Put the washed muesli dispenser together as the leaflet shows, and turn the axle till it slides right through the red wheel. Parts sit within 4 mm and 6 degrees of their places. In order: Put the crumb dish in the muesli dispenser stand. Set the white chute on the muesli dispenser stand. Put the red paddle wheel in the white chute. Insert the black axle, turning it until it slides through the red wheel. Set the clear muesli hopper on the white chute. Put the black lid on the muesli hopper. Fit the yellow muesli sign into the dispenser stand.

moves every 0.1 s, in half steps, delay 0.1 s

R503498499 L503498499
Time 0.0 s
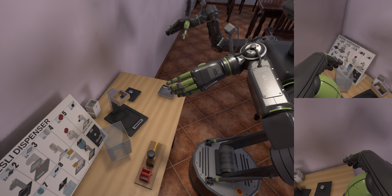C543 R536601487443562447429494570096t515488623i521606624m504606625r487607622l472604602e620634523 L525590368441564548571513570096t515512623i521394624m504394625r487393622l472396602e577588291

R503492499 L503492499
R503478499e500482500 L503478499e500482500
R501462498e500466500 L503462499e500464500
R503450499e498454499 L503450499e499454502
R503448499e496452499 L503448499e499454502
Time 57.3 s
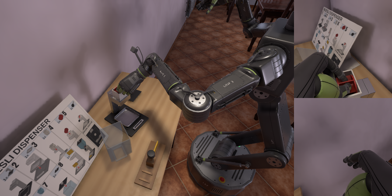C543 R586584549425563478467494594096t515488623i521606624m504606625r487607622l472604602e678616542 L460636409449580532556502583000t518462623i517445625m507455566r490458559l478460553e538605348

L504486498t500502500
L508474496t500501500i499498500
L512466489498500496500t499501500m500500502r500500502l500500502
L518466481495502494500t498501501i499498501r500502504l500500503
L522480471491504489500m500502505r500501504l500500503
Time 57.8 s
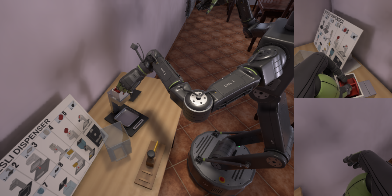C543 R586584548425563478467494594096t515488623i521606624m504606625r487607622l472604602e678616542 L462631407450581532556502583000t518464624i516443625m507455567r490458560l478460554e538603347

L525496464486506485500r500502503l500500503
L518500474489504488500t499501500m499499504r500501503
L510500490m500500502r500500502
Lm500500502r500500502l501500501
Lm500500502
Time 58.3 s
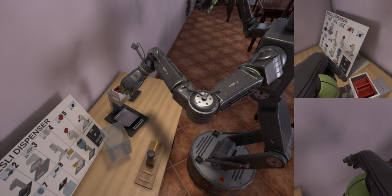C543 R586584548425563478467494594096t515488623i521606624m504606625r487607622l472604602e678616542 L466630401459587527559504581001t516466624i516442626m506457572r490460565l478460558e540600343

Li500499500
Lt499503501i500495501m500500504l500501501
Lt499515502i499481502m499500516
Lt499532502i504466501m498483539
Lt500540499i505465499m498453546
Lt501532496i504473496m499441532
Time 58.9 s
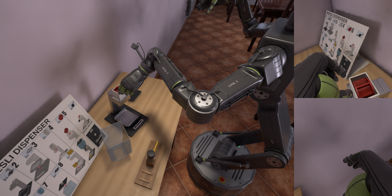C543 R586584548425563478467494594096t515488623i521606624m504606625r487607622l472604602e678616542 L466630401458587527559504581040t514488627i517415628m505450604r490460566l478461559e540600343

Li505485496m502459511
Lm502478501
hold
hold
hold
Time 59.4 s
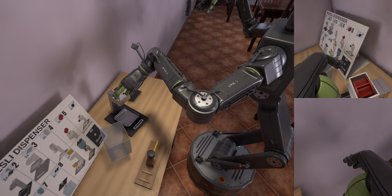C543 R586584548425563478467494594096t515488623i521606624m504606625r487607622l472604602e678616542 L466630401458587527559504581096t515512623i523399626m506394626r490460566l478461559e540600343

hold
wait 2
L515502481493504493500t500486502i501506500m500508500
L529506462486506485500t500482502i501509500m500512500
L542510446482508480500m500511500
L549512439480508476500t499489500i500509499m500511500
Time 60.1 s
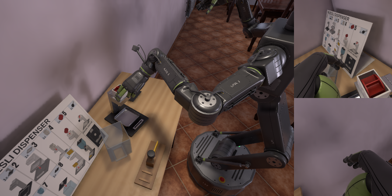C543 R586584548425563478467494594096t515488623i521606624m504606625r487607622l472604602e678616542 L472632394468592520563505578075t516496625i524407626m506405626r490460566l478461559e543598338

L552516434476508474500t499496500i500510500m500511500
L551520433476508474500i500503500m500506500
L547524431478508473500t500494499m500500499r500500499
L546526430478508473500t500497500i500503500m500504500r500499500
L541528429476506474500i500504500
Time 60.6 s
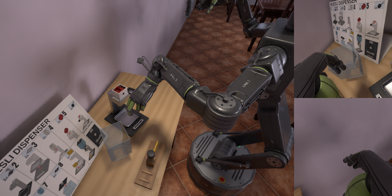C543 R586584548425563478467494594096t515488623i521606624m504606625r487607622l472604602e678616542 L485639374492600501570505572060t515488624i524413626m506413625r490460565l478461559e550590328

L539528429476506474500r500500501
L530530431476508474500t501496500i500499500m500500499r500501500
L523534431475508473500t501490499i500502500m500502499r500500498l501500499
L514532437476506474500t500499500i500501500r500500499l501500500
L506532441478504475500t500503500m500500501r500500501l500500501
